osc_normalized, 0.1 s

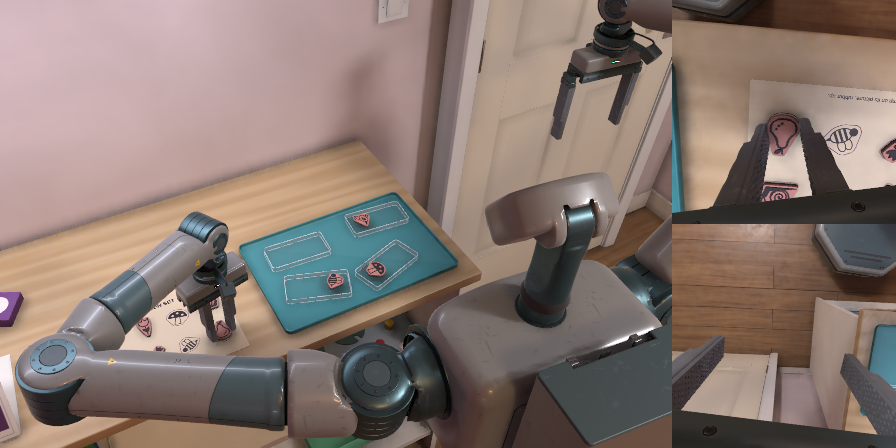R 455 -394 317, 0 0 -100, 0 100 0, 128. L 464 388 19, 0 0 -100, -33 94 0, 33. Base. Camera -389 473 1073, 68 -27 -68, -37 -93 0

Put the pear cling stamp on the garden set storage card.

[0.000, 0.000, 0.000, 0.000, 0.000, 0.000, -1.00, 0.000, 0.000, 0.000, 0.000, 0.000, 0.000, 0.64, 0.000, 0.000, 0.000]
